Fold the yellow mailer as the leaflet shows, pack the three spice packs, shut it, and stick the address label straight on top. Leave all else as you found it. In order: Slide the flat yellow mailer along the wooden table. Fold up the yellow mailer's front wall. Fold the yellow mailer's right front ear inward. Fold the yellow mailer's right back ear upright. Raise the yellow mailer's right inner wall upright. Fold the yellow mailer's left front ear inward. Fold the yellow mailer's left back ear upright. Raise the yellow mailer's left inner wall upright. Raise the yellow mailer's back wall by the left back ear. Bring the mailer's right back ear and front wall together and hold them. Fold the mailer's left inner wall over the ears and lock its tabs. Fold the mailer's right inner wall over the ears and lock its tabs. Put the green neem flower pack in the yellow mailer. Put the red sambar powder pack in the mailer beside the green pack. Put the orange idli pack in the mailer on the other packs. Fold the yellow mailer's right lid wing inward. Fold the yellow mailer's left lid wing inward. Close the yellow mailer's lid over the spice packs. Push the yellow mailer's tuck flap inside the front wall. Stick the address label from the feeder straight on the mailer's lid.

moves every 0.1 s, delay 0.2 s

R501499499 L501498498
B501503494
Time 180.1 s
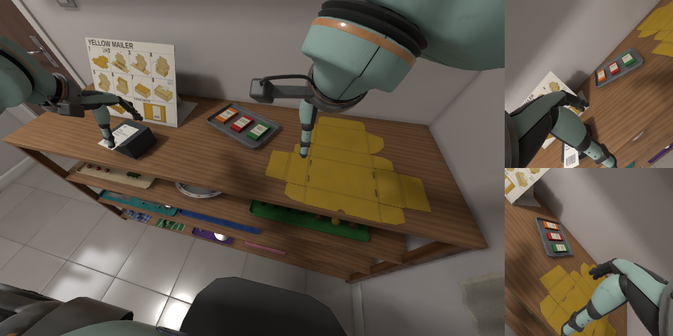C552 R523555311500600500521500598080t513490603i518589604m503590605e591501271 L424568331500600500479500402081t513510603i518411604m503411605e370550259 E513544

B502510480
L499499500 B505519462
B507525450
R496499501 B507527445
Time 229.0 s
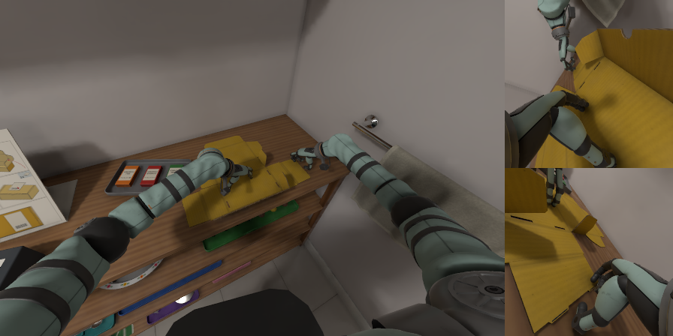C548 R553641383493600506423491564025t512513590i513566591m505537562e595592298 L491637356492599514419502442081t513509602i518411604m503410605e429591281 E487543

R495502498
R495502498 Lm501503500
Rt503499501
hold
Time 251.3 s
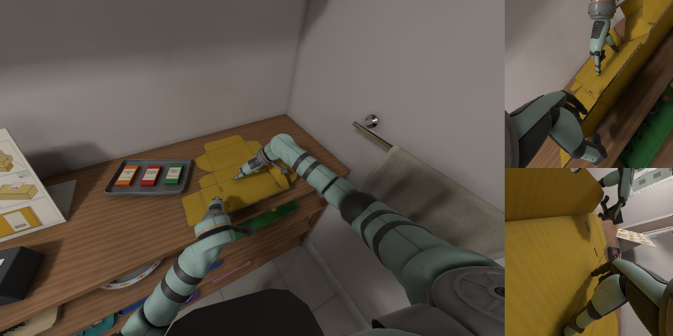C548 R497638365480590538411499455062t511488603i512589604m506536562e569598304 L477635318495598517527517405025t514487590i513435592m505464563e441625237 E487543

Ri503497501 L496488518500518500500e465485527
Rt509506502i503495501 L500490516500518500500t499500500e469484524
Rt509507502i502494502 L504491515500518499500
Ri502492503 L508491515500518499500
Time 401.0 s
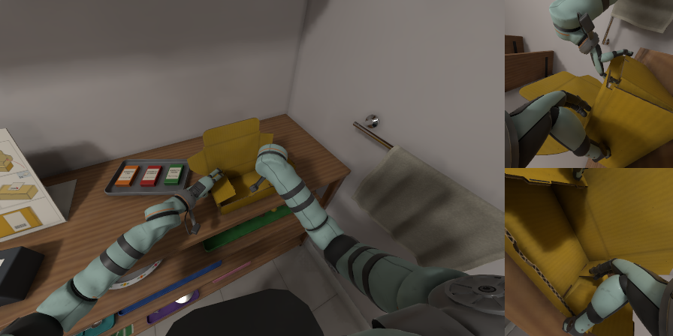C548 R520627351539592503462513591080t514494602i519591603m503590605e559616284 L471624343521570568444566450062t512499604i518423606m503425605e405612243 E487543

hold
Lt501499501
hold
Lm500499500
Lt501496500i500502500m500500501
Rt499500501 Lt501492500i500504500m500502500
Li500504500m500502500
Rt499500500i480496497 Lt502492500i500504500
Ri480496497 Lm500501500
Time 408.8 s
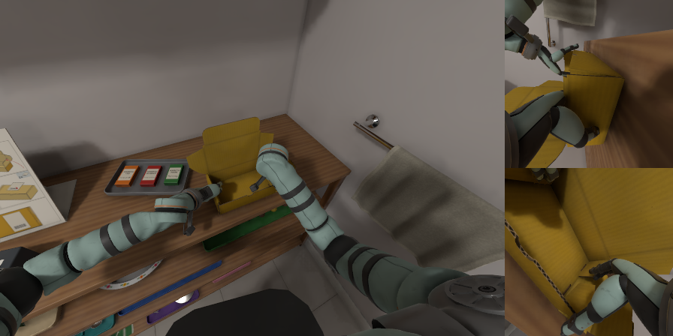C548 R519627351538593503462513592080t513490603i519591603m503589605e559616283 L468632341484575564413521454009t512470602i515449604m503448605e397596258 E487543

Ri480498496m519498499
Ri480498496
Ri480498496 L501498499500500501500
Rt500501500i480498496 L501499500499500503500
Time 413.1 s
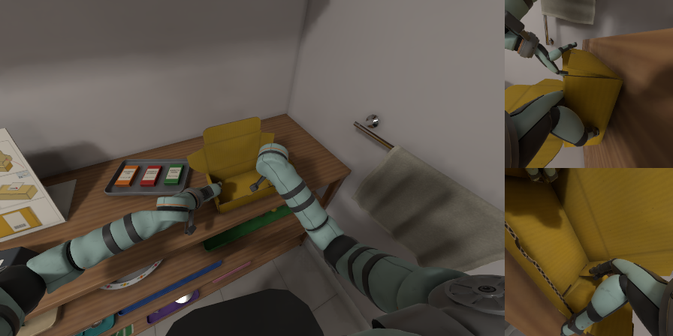C548 R519627351538593503462512592080t513490603i519591603m503589605e559616283 L468633341483576563414519453003t510470603i518455603m503452604e398596258 E487543

Ri480496497m519498498
Ri480496497
Ri480496497
Ri480496497
Ri480496497 L502497498501502500500
Ri480496497 L502498498500502502500
Ri480496497 L501499499499501505500
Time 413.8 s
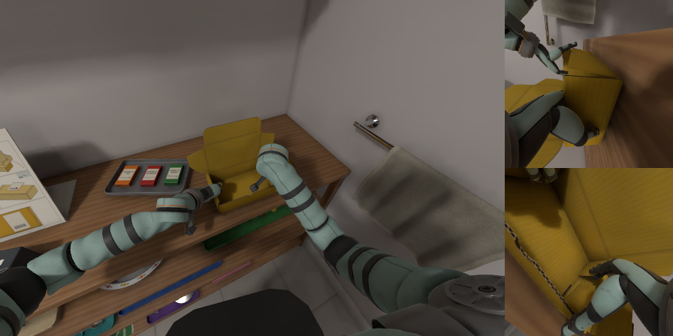C548 R519627351537593503462512592080t512489603i519591603m503590606e559616283 L468633341483576563414520453003t510470603i518455603m503452604e398596258 E487543

Ri480496497m519499497 L501500499498501506500
Ri480496497 L502501499497501506500
Ri480496497 L502501499497501507500
Ri480496497m519499498 L501501499498501507500
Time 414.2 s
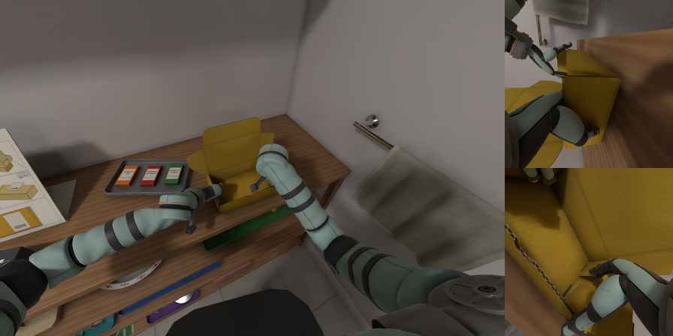C548 R519627351538593503462512592080t512489603i519591603m503589605e559616283 L468634341478576561412512453003t511469603i518454603m503452604e398594261 E487543

L500501499499500505500
hold
hold
Ri480495497m519499499
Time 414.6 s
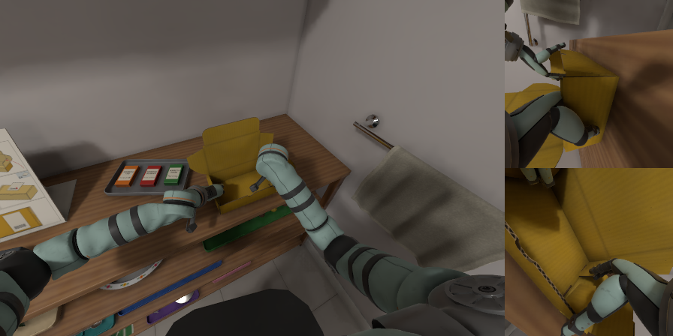C548 R519627351538593503462513592080t512489603i519592603m503590605e559616283 L468634341473577558411504454003t512469603i518454603m503453604e399592264 E487543

Ri480495497
Ri480495497
Ri480495497 Lt505467480i499518490
Ri480495497 L500502499501500499500t504473486i499514493m501508496
Ri480495497 L500504499502500498500t503479490i499510495m501506497
Ri480495497 L499506499502500498500t503482493i500508497m500504498
Ri480495497 L499507499502500499500t502484494i500506497
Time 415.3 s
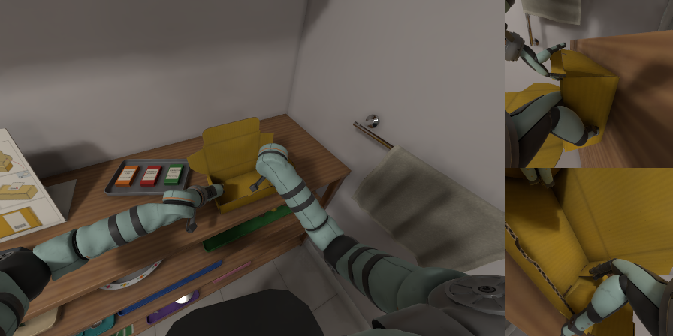C548 R519627351538593503462513592080t512489603i519591603m503590605e559616284 L468634341475577558411506454003t511469603i517454603m504453604e399592264 E487543

Ri480495497 L499509499502500499500t503486495i500505498m500503498
Ri480495497m519498498 L499510499502500498500t504487496i500504499m500502499
Ri480495497 Lt504488496i500503499
Ri480495497 Lt504489496
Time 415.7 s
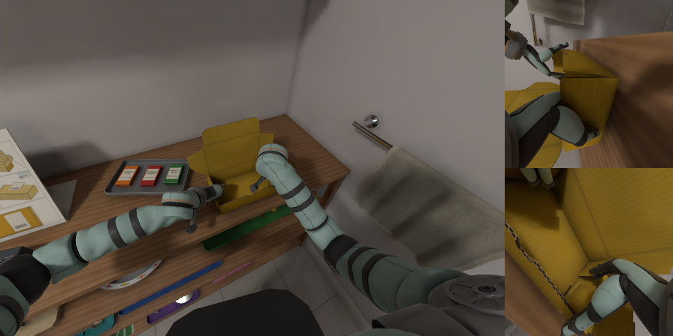C548 R519627351538593503462513592080t512489603i519591603m503590605e559616284 L468635342477577559412509453005t510470603i517454603m504452604e399593263 E487543

Ri480495497 Lt504489497
Ri480495497 L498509500503501501500i500502499
Ri480495497 Lt504490497
Ri480495497
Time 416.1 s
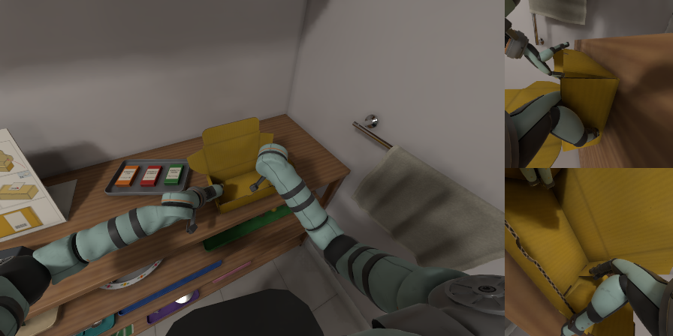C548 R519627352538593503462513592080t512489603i519591603m503589605e559616284 L468635342478578559412510453005t509471603i517454603m503452604e399594263 E487543

Ri480495497 Lm500501499
Ri480495497
Ri480495497
Ri480495497 Lt503494499i500501500m500501500
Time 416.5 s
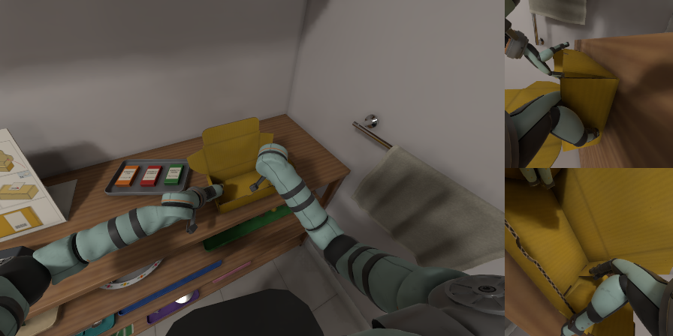C548 R519627352538593503462513592080t512489603i519591603m503589605e559616285 L468635342477578559412510453005t509471603i518453603m503452604e399594263 E487543

Ri480495497 L498510499503501500500t501499500
Ri480495497m519499499 L498511499t500501500i500499500m500499500
Ri480495497 L497511500504501500500t500501500i500498500m500498500
Ri480496497 L497511500504501500500t501501500i500497500m500497500
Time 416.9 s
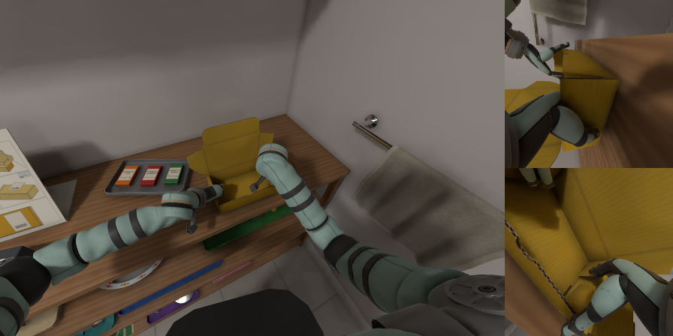C548 R519627352538593503462513592080t512489603i519591603m503589605e559616285 L468635342478578559412511453007t509472604i518453604m503452604e399594263 E487543

Ri480496497 L496512499504501500500t501501499i500497500m500497500
Ri480496497 L496512499t501501499m500497500
Ri480496497m519498498 L496512500505500502500
Ri480496497 Lt501501500
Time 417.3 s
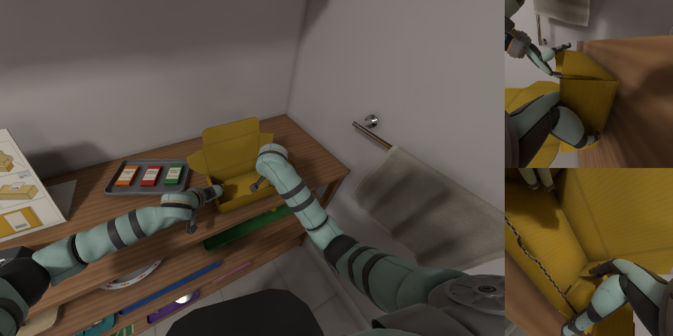C548 R519627352538593503462512592080t512489603i519591603m503590606e558616285 L468636342481579559413513453013t509475604i518450604m503449604e398594262 E487543

Ri480496497 Lt501500500
Ri480496497
Ri480496497
Ri480496497
Ri480496497 L495509500505501502500i500499500m500499500
Ri480496497 L493502502505503502500
Ri480496497 L493497503503504502500
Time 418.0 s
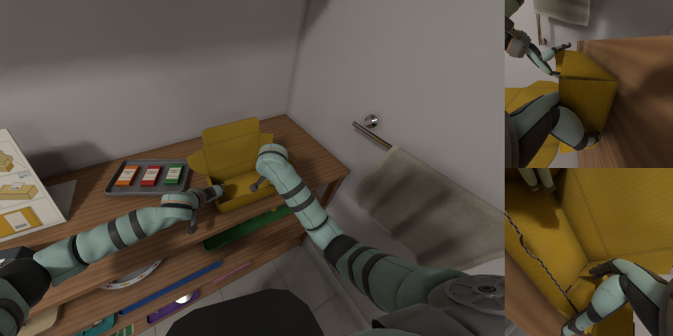C548 R519627352538593503462513592080t512490603i519591603m503590605e558616285 L468636342481579559413514453015t509476603i518450604m503447604e399595262 E487543

Ri480496497 L495496503497503502500
L498496502491502502500t499500500e498476517
Ri480497497 L500495500488501502500e500472520
L501494499487500501500
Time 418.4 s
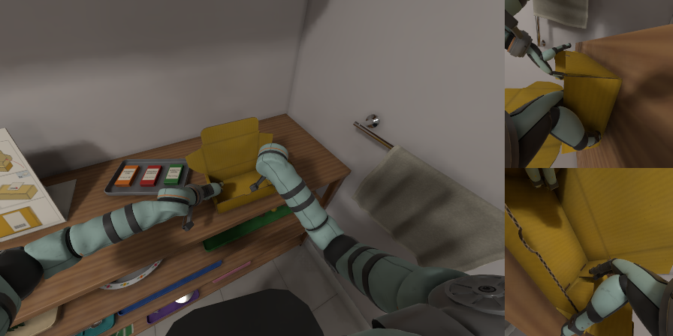C548 R519627351538593503462513591080t512490603i519591604m503590605e559616284 L467635342482581556411510456016t510476603i518449604m503446604e397590263 E487543

Ri480497497m519499498 L501494500486500501500t502501501i500497501m500498501
Ri480497497 L501495501485500502500
Ri480497497 L501496500485500501500
Ri480497497 L501496500487501501500i500498500
